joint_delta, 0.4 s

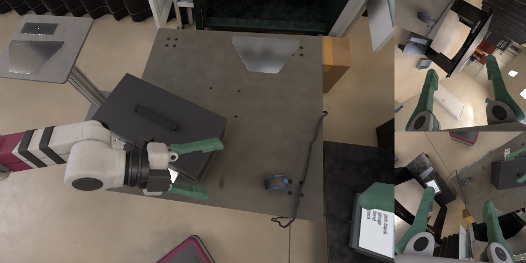R joints 115 2 7 -154 114 -154, 508 52 572, 0 0 -100, 0 100 0, 100. L joints -15 72 121 -97 23 117, 411 261 376, 77 -47 -43, 63 42 66, 100. Torso joints 879. Camera 373 181 799, 15 35 -93, 81 -57 -9

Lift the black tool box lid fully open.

R501500499500499499500 L304351436429292597500
